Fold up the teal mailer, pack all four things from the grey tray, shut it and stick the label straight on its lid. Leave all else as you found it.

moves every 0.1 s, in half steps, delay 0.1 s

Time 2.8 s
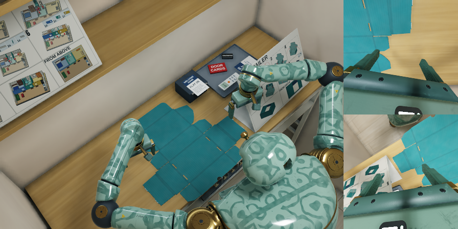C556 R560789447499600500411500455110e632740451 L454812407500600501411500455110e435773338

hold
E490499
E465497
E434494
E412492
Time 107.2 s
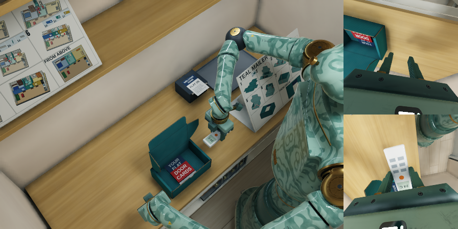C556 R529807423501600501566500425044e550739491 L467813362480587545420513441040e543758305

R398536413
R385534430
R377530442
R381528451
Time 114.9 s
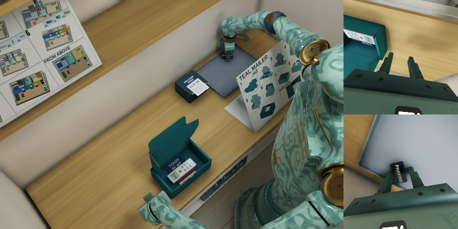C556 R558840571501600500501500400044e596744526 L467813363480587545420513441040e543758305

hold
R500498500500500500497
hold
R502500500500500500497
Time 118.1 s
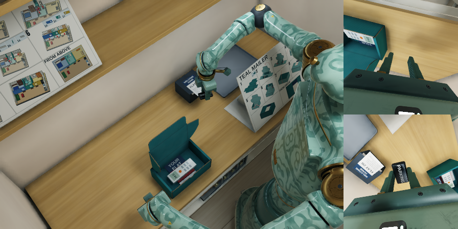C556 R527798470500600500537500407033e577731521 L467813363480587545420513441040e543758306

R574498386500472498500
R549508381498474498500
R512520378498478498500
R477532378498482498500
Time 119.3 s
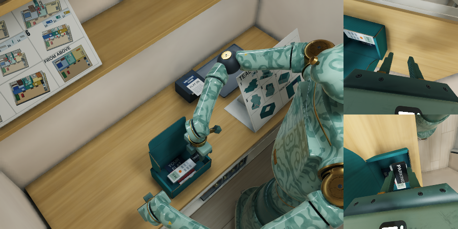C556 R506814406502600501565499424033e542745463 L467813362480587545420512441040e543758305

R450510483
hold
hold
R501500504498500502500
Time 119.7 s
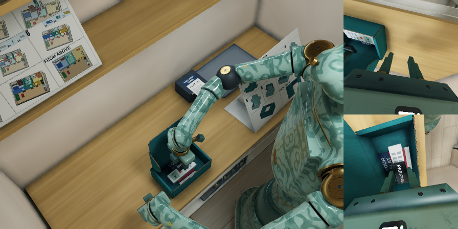C556 R497816403501600500565499424033e542746457 L467813362480587545420513441040e543758306

hold
hold
R499530506
R498558509
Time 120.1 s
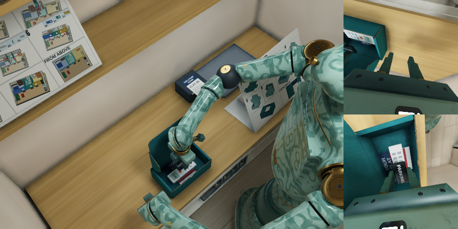C556 R496817403500600500565500424033e542748457 L467813362480587545420513441040e543758306

R499564506
R498554502
R500540500
R502526500500500500508
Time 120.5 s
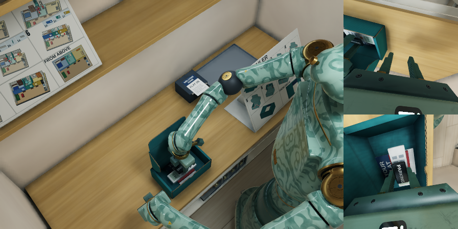C556 R496830404501600500565499424033e545754453 L467813362481587545420513441040e543758306

R500514502
hold
hold
R500494500
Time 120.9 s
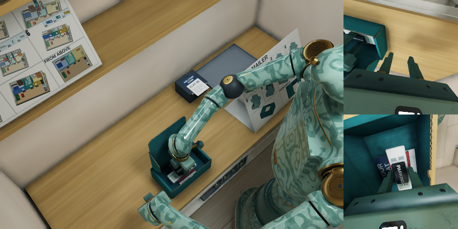C556 R496832404501600500565499424041e545755452 L467813362480587545420513441040e543758306

R500464500
R500428500
R500406500
R502410500
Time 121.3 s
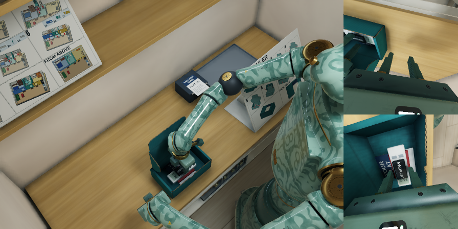C556 R496820404500600500565499424041e543749457 L467813362480587545420513441040e543758306

R502444502
hold
R500496500
R500498500
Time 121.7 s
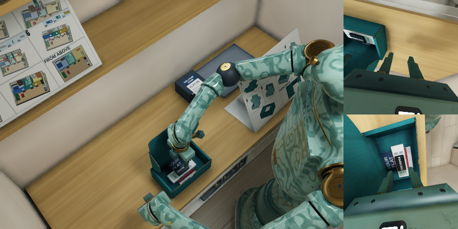C556 R496813404501600500565499424041e542745459 L467813362481587545420513441040e543758306

hold
R502500500
R504500499
hold
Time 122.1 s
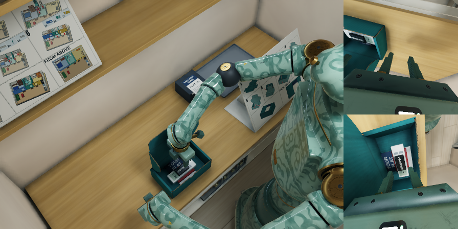C556 R496813404501600500565499424041e542745459 L467813362480587545420513441040e543758306

R502500502
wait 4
R502498498 L502498498 B500500499
L504498497 B500501498
R502500498500498500500 L505500495500498500500 B501502496
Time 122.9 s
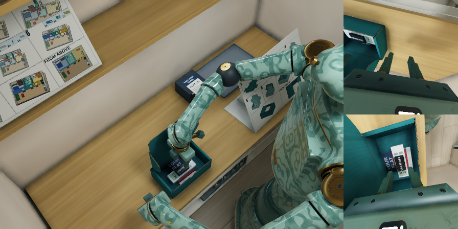C556 R496813404501600500565499424041e542745459 L467813362481587545420513441040e543758305

R501500496 L505500493 B501502495
R503500493500498500500 L504500491500498500500 B501502494
R503498493500496500500 L506498491500498500500 B501503494
R505498493 L508498490500496500500 B501503492
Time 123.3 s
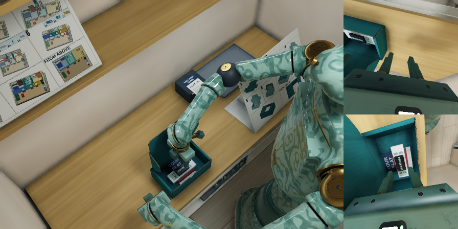C556 R496813404501600500565499424041e543745458 L467813362481587545420513441040e542758303

R502498491500496500500 L508498488500496500500 B501503491
R502500491500496500500 L509500486500496500500 B502504490
R504500491500496500500 L509500486500496500500 B502505489
R505500487500496500500 L511500483500496500500 B502505487
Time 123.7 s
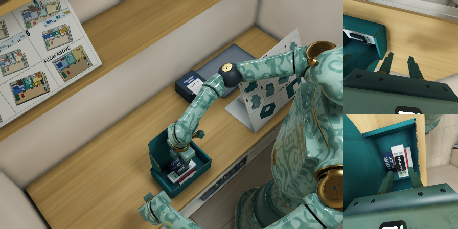C556 R496813404501600500565499424041e544746457 L467813362480587545420513441040e540759301

R505498486500494500500 L512498481500494500500 B502505486
R505498488500494500500 L514498482500494500500 B503506486
R503500487500494500500 L514500482500494500500 B503507485
R504500484500494500500 L513500480500494500500 B503507484
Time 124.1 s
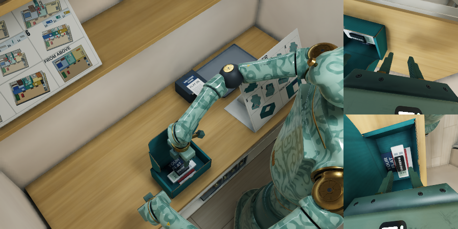C556 R496813404501600500565499424041e545746456 L467813363480587545420512441040e538759297

R506498484500492500500 L514500475500494500500 B503507483
R506498486501492502500 L516498476500494500500 B503507482
R505500484501494502500 L518500478500492500500 B503507481
R505500482500494500500 L517500475500492500500 B503508480
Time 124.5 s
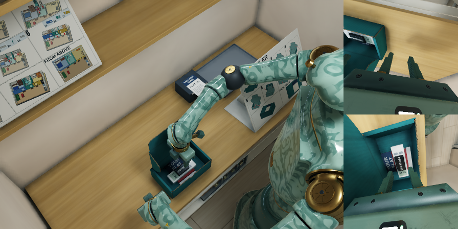C556 R496813404500600500565500424041e547746455 L467813363480587545420512441040e534759292

R504498482500492500500 L516498473500492500500 B503508479
R506498481500490500500 L517500471500492500500 B503509479
R507500480500490500500 L519500471500492500500 B504509478
R507500480500492500500 L519498473499492498500 B504509477
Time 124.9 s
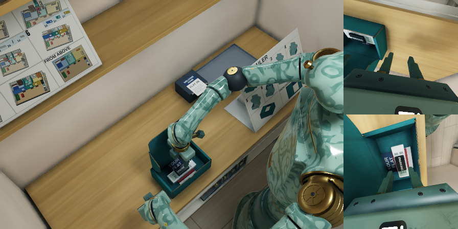C556 R496813404501600500565500424041e548746453 L467813363480587545420512441040e530758288

R504500479500492500500 L518500471499492498500 B504509477
R505498481500492500500 L520500470500490500500 B504509477
R508498479500490500500 L521498469500490500500 B504510476
R507498477500490500500 L521498470500492500500 B504510475
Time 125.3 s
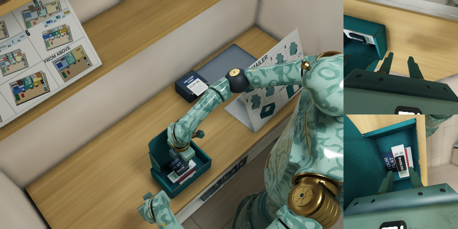C556 R496813405501600500565500424041e550746451 L467813363480587545420512441040e524756283

R506500477500490500500 L521500470502492499500 B504510475
R506500477500490500500 L522500468500490500500 B504510475
R506498478500490500500 L521498468500490500500 B504510475
R508498477500490500500 L522498467500490500500 B505510475
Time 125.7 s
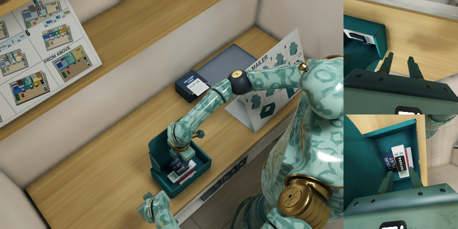C556 R496813405501600500565500424041e552747449 L467813364481587545420512442040e518754279

R507500477500490500500 L522500466500490500500 B505510474
R507500477500490500500 L519500467500490500500 B504511474
R506498477498490501500 L522500467499490498500 B504511474
R508498476498490501500 L523498466500490500500 B505510474
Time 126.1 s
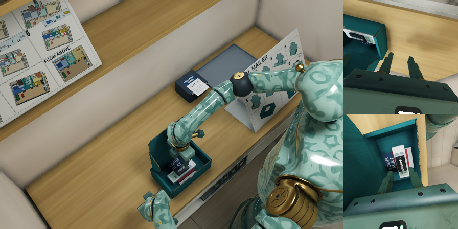C556 R496813405501600500565500424041e554747448 L466813364480587545420512442040e511750276

R508500477500490500500 L521500468500490500500 B505510474
R507500480500490500500 L519500469500490500500 B504510475
R506498478500490500500 L520500467500490500500 B504510475
R506498475500490500500 L523498464500492500500 B504510475
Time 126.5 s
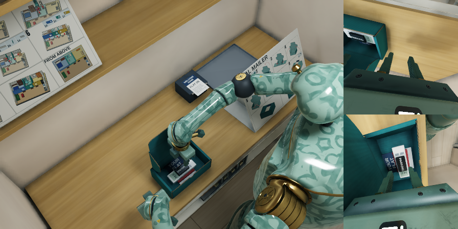C556 R496813406500600500565500424041e555747446 L466813364481587545420512442040e503746274

R507500476500490500500 L523498468500492500500 B504510475
R506500479500492500500 L519500470500490500500 B504510475
R506498479500492500500 L519500470499490499500 B504510475
R507498478500490500500e495494491 L518498470499490499500 B504510476
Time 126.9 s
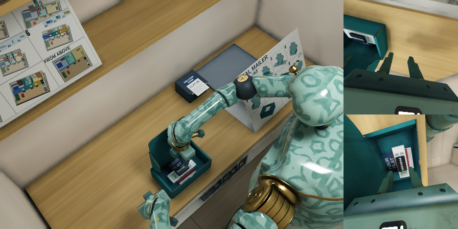C556 R496813406501600500564500423041e557748444 L467813364481587545419512442040e495740274

R506500478500490500500 L521498469500492500500 B504510477
R506500480500492500500 L520500469500492500500 B504509478
R505500480500492500500 L517500472500492500500 B504509478
R507498481500492500500 L518500473500492500500 B504508478
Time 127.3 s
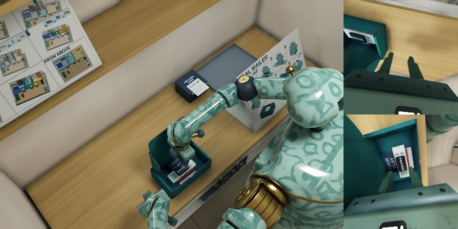C556 R496813406501600500564500423041e557747443 L466813364481587545419512442040e487735274

R506498481500492500500 L517500472500492500500 B504508479
R506500481500492500500 L517498475500492500500 B503508480
R504500483500492500500 L517498475500492500500 B503508481
R504498483500492500500 L516500474500492500500 B503508481
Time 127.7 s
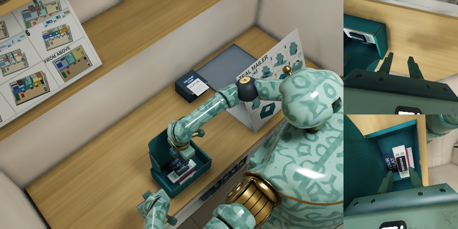C556 R496813406501600500564500423041e558748442 L466813365481587545419512443040e480730277

R505498484500494500500 L516500477500494500500 B503507482
R504500485500494500500 L513498480500494500500 B503507483
R505500486500494500500 L513500480500494500500 B503506484
R504498488500494500500 L513500480500494500500 B502506485
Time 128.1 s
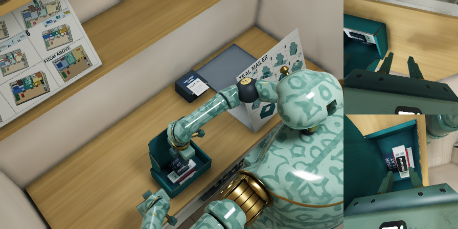C556 R496813406501600500564500423041e559748441 L466813365481587546419512443040e473725279

R504498488500494500500 L511500481500494500500 B502506486
R504498488 L510498483 B502506487
R504500488500496500500 L510498485500496500500 B502505488
R502500489500496500500 L509500487500496500500 B502504489
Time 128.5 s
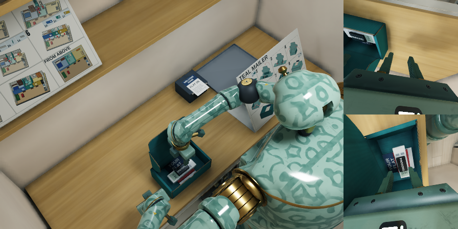C556 R496813406501600500563500423041e559748440 L466813365481587546419513443040e469722282

R503500492500496500500 L508500488500496500500 B502504490
R503498492499496502500 L507498490500496500500 B501503492
R503498492 L507498490 B501503493
R502498494500498500500 L506500490500498500500 B501503494
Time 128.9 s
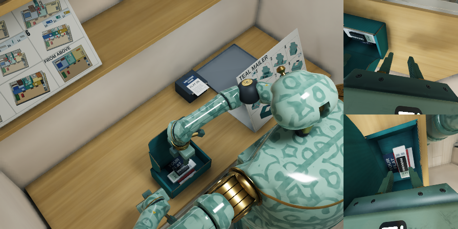C556 R496813406500600500564500423041e560748440 L466813366481587546419513443040e465721284

R502500497 L505500492 B501502494
R500500496500498500500 L503500495500498500500 B501501496
L504498498 B501501497
hold
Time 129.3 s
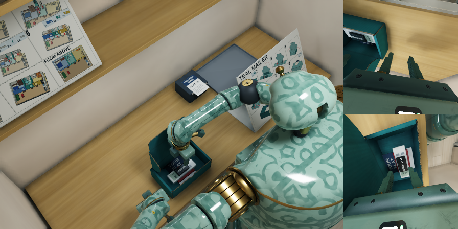C556 R496813406500600500563500423041e560748440 L466813366482587546419513443040e464720285

hold
L501500498
hold
hold
